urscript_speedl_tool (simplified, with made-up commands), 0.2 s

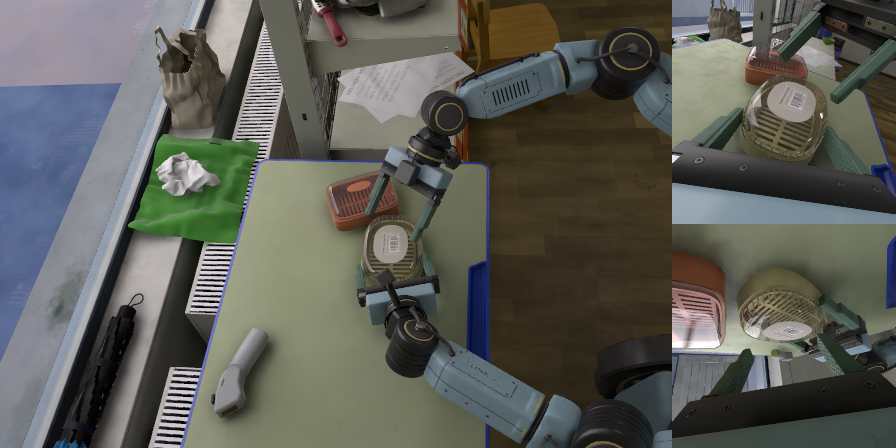R -21 909 647, -48 69 -54, 76 1 -65, 89. L -29 967 589, -12 37 92, 99 -1 13, 109. Camera 994, -11 81 58, 99 14 0

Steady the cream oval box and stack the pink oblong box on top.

right: speedl(in_tool([0.021, -0.126, -0.074, 0.48, 0.09, 0.50]), a=5)
right: rq_move(0)
left: speedl(in_tool([-0.007, -0.002, -0.019, 0.00, 0.00, 0.00]), a=5)
left: rq_move(9)
